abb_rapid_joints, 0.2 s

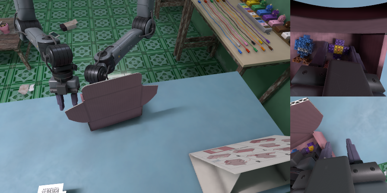R joints 7 12 -27 108 -4 -92 38, 489 -137 123, 37 -7 -93, -11 -99 4, 40. L joints 16 0 -47 80 18 -78 32, 491 -12 22, 33 2 -94, 6 -100 0, 56. Torso joints 495. Base. Camera 948 48 748, -59 16 -79, 18 98 6
T_ROB_R: MoveAbsJ [7.3,11.9,-27.5,108.3,-3.5,-92.0,38.0], vmax, fine, tool0;
T_ROB_R: g_MoveTo 40.2;
T_ROB_L: MoveAbsJ [15.8,-0.4,-46.9,80.0,17.8,-78.2,32.5], vmax, fine, tool0;
T_ROB_L: g_MoveTo 55.5;
Set_torso [494.9];
Set_base [0.0,0.0,0.0];

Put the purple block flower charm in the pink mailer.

T_ROB_L: g_MoveTo 62.3;
Set_base [0.2,0.2,0.0];
